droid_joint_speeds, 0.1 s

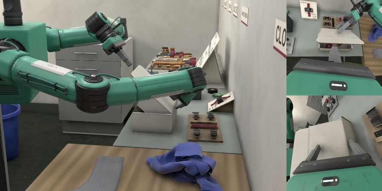R joints 79 35 -77 64 -42 86 -32, 673 -141 116, -34 79 -51, 69 -15 -70, 100. L joints 95 15 -76 119 -120 94 79, 519 -67 237, 62 -23 -75, -34 -94 1, 0. Torso joints 524. Base. Camera 512 -1534 513, 4 96 -27, 100 -4 0

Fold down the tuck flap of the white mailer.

[0.00, 0.00, 0.00, 0.00, 0.00, 0.00, 0.00, 0.09, 0.05, -0.17, 0.03, -0.28, 0.07, -0.10, -0.25, 0.97, -0.001, 0.000, 0.000, 0.00]
